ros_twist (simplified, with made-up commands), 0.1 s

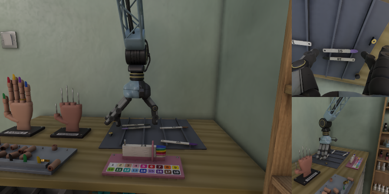R 581 -490 48, -1 1 -100, 0 100 1, 133, tips 0 -79 176, 30 122 159, 0 77 178, -30 123 158. Base. Camera -134 -397 284, 97 -18 -18, -18 -98 0

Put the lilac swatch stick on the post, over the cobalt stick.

twist: {linear: {x: 0.005, y: 0.002, z: -0.047}, angular: {x: 0.00, y: 0.00, z: 0.00}}
gripper: {position: 0.133}
thumb: {thumb_x: 0.000, thumb_y: 0.000, thumb_z: 0.000}
index: {index_x: 0.000, index_y: 0.000, index_z: 0.000}
middle: {middle_x: 0.000, middle_y: 0.000, middle_z: 0.000}
ring: {ring_x: 0.000, ring_y: 0.000, ring_z: 0.000}
cmd_vel: {linear: {x: 0.000, y: 0.000}, angular: {z: 0.00}}
